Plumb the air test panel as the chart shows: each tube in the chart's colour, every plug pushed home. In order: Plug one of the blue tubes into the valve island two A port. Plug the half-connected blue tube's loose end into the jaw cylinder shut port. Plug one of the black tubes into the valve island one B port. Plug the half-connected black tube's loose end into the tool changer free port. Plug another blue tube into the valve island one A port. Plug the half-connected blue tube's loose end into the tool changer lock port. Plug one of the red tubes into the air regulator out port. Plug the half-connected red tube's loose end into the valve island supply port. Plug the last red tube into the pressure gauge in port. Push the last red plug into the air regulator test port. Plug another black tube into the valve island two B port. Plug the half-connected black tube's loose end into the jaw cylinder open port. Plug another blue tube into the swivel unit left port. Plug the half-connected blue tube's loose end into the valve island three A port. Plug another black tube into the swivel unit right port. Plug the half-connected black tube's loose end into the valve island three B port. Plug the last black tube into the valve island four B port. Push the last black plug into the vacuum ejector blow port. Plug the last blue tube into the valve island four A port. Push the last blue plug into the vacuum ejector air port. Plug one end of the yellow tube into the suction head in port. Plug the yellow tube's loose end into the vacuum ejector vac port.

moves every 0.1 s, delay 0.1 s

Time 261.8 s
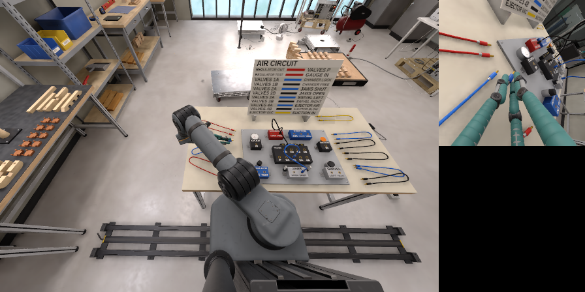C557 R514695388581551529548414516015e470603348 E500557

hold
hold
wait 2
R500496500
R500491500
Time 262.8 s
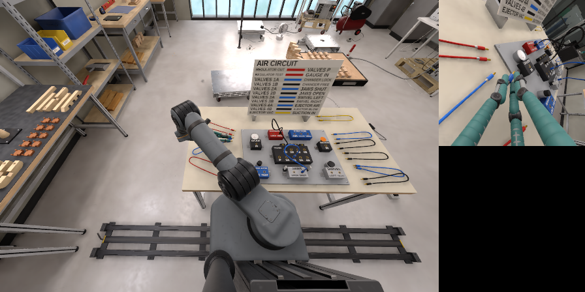C557 R514687388581551529549414516015e471597347 E500557

R501471499
R501475500
R500483500
R500490500
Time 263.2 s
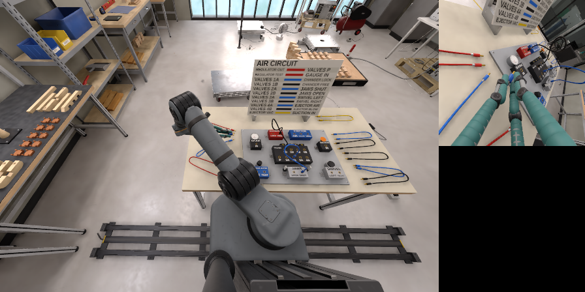C557 R514675388581551529549414516015e473585345 E500557

R500495500
hold
hold
hold
hold
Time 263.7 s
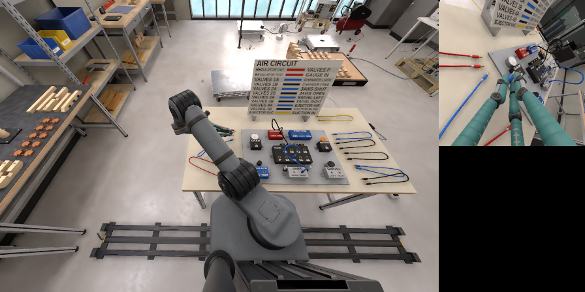C557 R514673388581551529548414516015e473584344 E500557

R500499500
R500494500e498495498
R500485500e498487498
R500478500e500479499
R501474500e501476499
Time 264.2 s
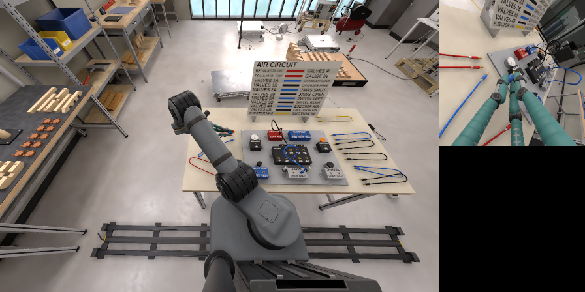C557 R514673388581551529548414516015e473583344 E500557

R501476500e501477499
R500480500e500481500
R499482500e499483500
R500485500e499485501
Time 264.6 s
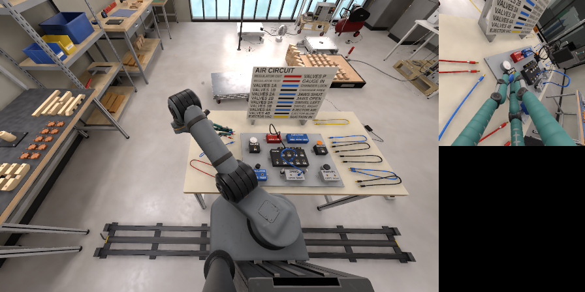C557 R514672388581551529548414516015e473582343 E500557

R500492500e499491502
hold
hold
hold
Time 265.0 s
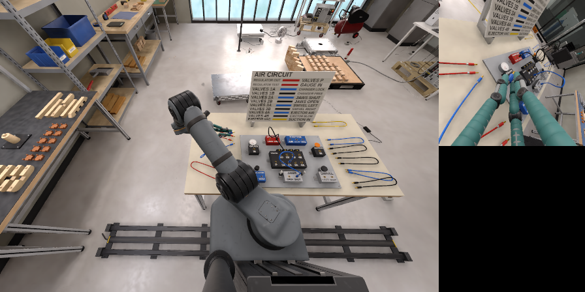C557 R514673388581551529548414516015e472585344 E500557

hold
hold
hold
R502500499501502501500
R505499498502503503500
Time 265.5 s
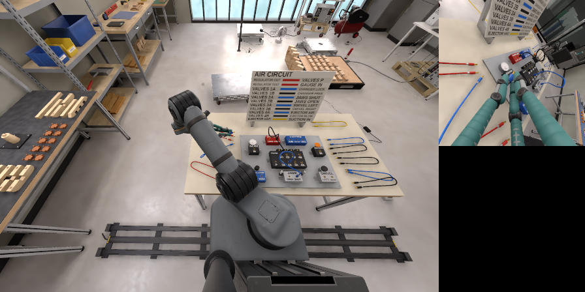C557 R514673388581551529548414516015e472584344 E500557

R510498497503505506500
R513498496505507508500
R517498495506510511500
R519497494507511512500
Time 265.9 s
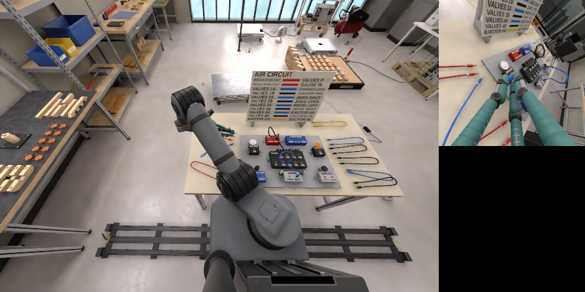C557 R518673387579556526556417508015e476580344 E500557

R520496493507511513500
R520497493507511513500
R519497493507512512500
R519497493507512512500
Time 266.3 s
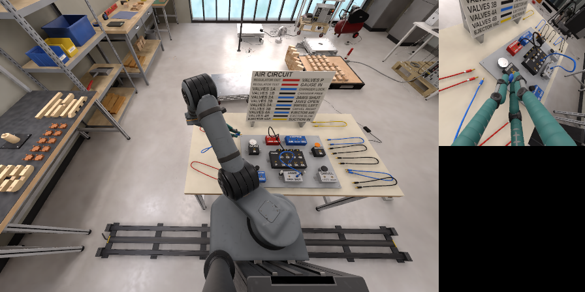C557 R526671384571568520570430489015e488569345 E500557

R520497494507511513500
R520498494507511513500
R520498493507512512500
R519498493507512512500
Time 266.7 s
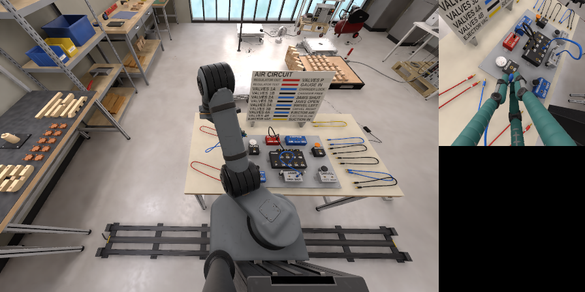C557 R535670381560578517579446469015e500560343 E500557

R520497493508511513500
R520498493508511513500
R522499491507511512500
R524499491507511512500
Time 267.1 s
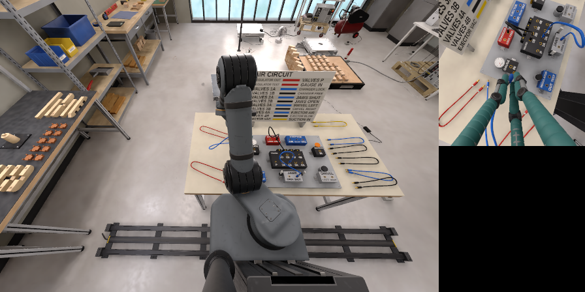C557 R543669378547587518580467450015e513553339 E500557

R528500491508511513500
R532501490508512513500e532493486
R533502489507511513500
R533503488507511512500
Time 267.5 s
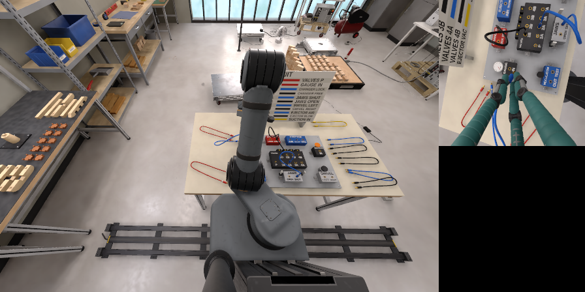C557 R555670374533592521575488434015e527549333 E500557

R534503488507511512500
R535503487508512512500
R536503487508512512500
R535502487508511512500
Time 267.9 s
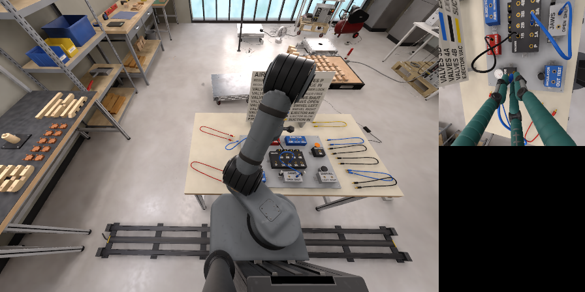C557 R570671369519594527563510423015e541549326 E500557

R535502488507511512500
R535503489507512512500
R534504489508512512500
R534503488508511512500
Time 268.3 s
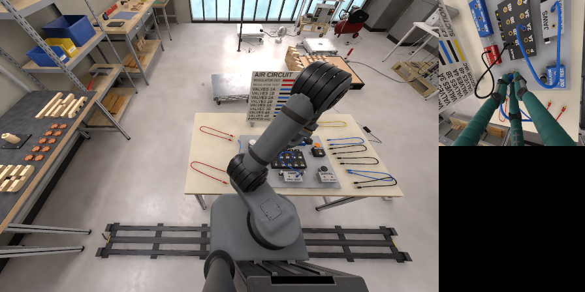C557 R585673364507593535545528415015e558551322 E500557

R533503488508511512500
R532506489508510512500
R527512491507509510500
R521518493505507508500
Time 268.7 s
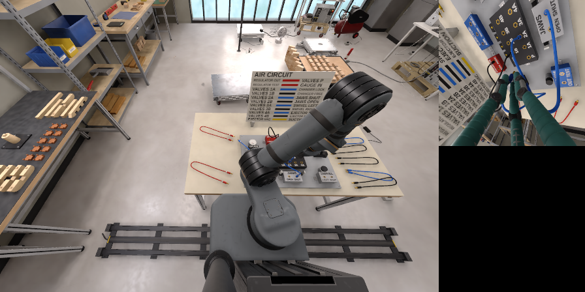C557 R600675359497589545524545414015e579555317 E500557

R513527496503505505500
R506535498
R502538499
R500537499
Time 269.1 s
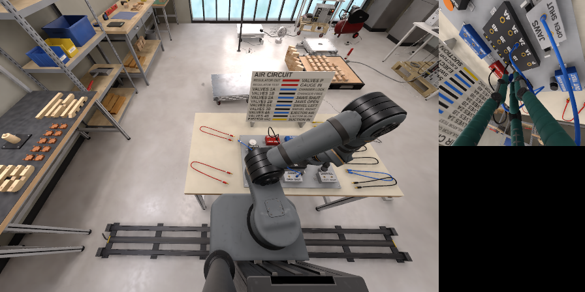C557 R606686357492586551514551415015e593567315 E500557

R500531499
R500524499
R500517500
R500510500
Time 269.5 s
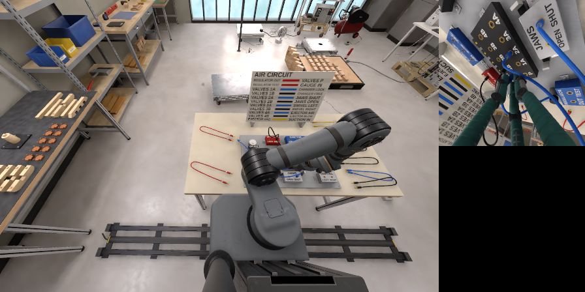C557 R606701357492586550514551415015e598581316 E500557

R500505500
hold
hold
hold
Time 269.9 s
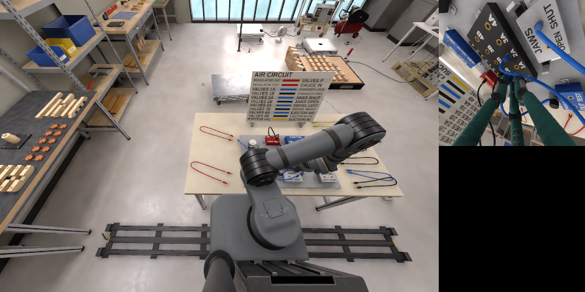C557 R606703357493586550514551415015e598582316 E500557

hold
hold
hold
R500502500
R501505500
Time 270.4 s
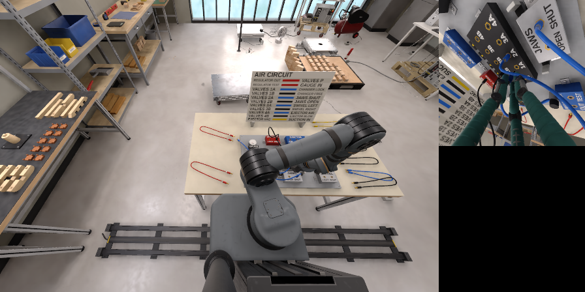C557 R606703357493586550514551415015e598582316 E500557

R501509500499500500500
R500511501
R500510502
R499508502
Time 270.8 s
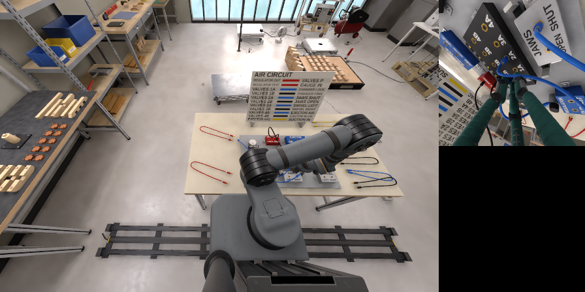C557 R606707357493587549514550414015e599586317 E500557

R500506501
R500506500
R499505500
R500503500
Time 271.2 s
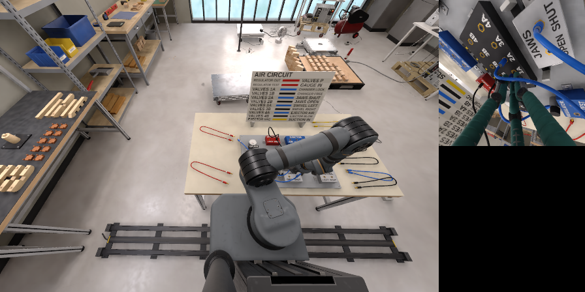C557 R606709357493587550514550415015e599588317 E500557

hold
hold
hold
R500502500
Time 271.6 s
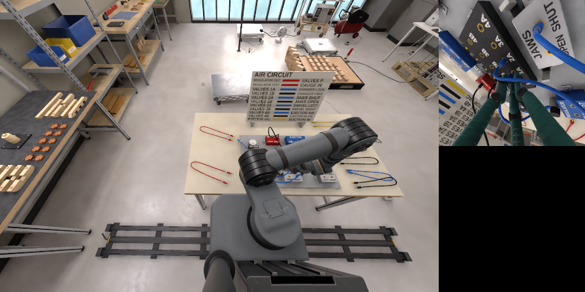C557 R606709357493587550514550415015e599588317 E500557

R500504500
R500506500
R500508500
R499509500
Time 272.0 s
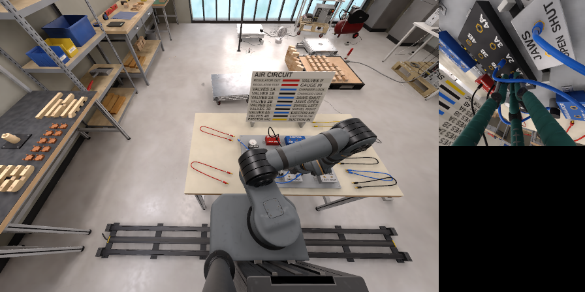C557 R606711358493586550514550415015e599589317 E500557

R499510499
R499510500
R499509500
hold
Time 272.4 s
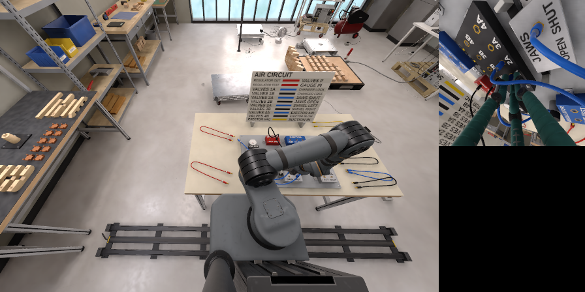C557 R606712358493586551514551415015e600591317 E500557

hold
hold
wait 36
R499504500
R500501500498501501510
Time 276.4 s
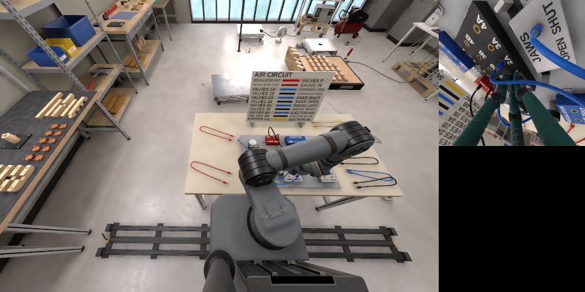C557 R606712358493586551514551415015e600591317 E500557

R500500500498500501509
hold
hold
hold
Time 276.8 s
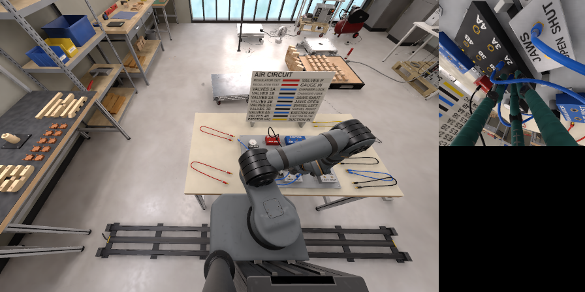C557 R606712357493587549514550414024e600591317 E500557

R500499499
R501496498
R501492496
R501488495500501500500
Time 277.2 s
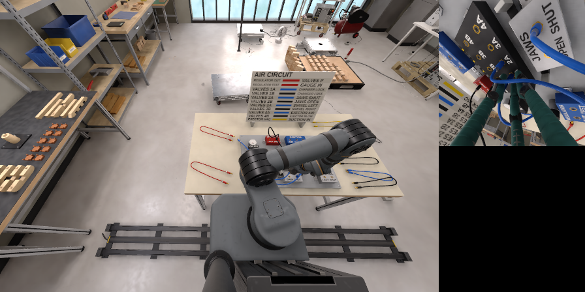C557 R606712357493587549514550414024e600590317 E500557

R501485494500502500500
R500483495500504500500
R499485496500507500500
R499489497500510500500
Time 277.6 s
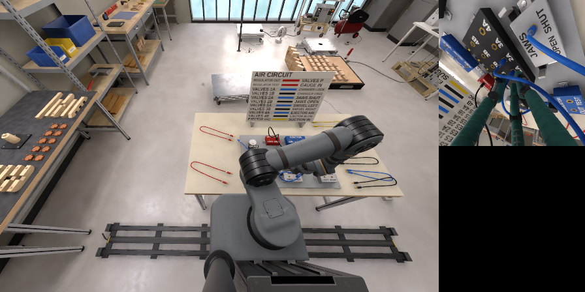C557 R606704354495587549510549414024e596582315 E500557

R498493499500514500500
R498496500500516500500
R497498500500517500500
R498499500500518500500e473500500
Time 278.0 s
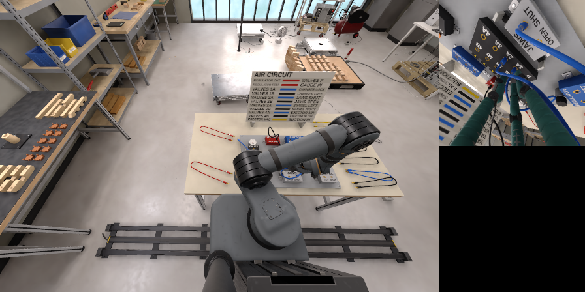C557 R606702354504587549494550413024e590580314 E500557

R498499500500518500500
R498498500500518500500
R498498501500518500500
R498497501500517499500
